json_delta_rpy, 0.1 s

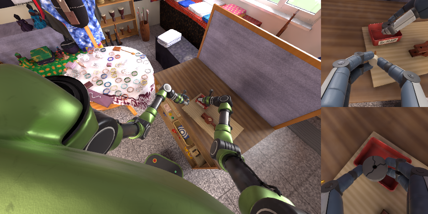R 725 -83 79, 53 18 -83, 29 -96 -3, 40, tips 0 -28 144, 12 29 146, -12 29 146. L 651 45 104, 59 -53 -61, -67 -74 0, 4, tips 0 12 143, 12 -9 146, -12 -9 146. Base. Camera 95 28 890, 44 21 -87, 43 -90 0

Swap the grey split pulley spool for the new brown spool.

{"right": {"position": {"x": 4.8, "y": 0.2, "z": -0.1}, "rotation": {"roll": -0.6, "pitch": 1.0, "yaw": -1.7}, "grip": 0.20}, "left": {"position": {"x": 0.1, "y": 0.3, "z": -0.1}, "grip": 0.00, "thumb": {"thumb_x": 0.0, "thumb_y": 0.1, "thumb_z": 1.0}, "index": {"index_x": 0.0, "index_y": 1.1, "index_z": -1.0}}}
